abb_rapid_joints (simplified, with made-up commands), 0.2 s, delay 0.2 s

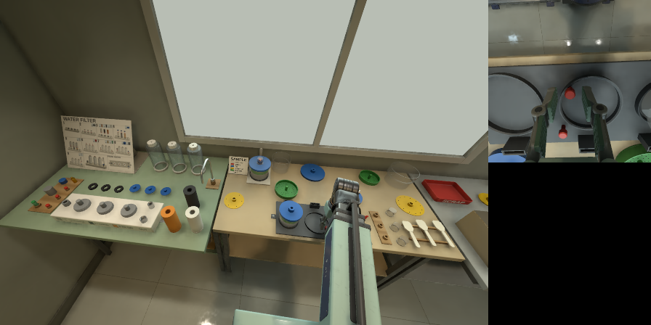R joints 14 87 16 16 -1 -91 -14, 506 -122 40, -8 0 -100, 0 100 0, 36. Torso joints 605. Base. Camera 38 181 801, 73 9 -67, 13 -99 0
MoveAbsJ [14.5,86.7,15.6,15.6,-1.1,-91.3,-14.4], v10, fine, tool0;
g_MoveTo 36.5;
Set_torso [605.0];
Set_base [0.0,0.0,0.0];

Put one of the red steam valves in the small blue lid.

MoveAbsJ [14.3,86.7,15.3,15.3,-1.5,-91.2,-14.1], v10, fine, tool0;
g_MoveTo 10.4;
Set_base [0.0,-0.2,0.0];
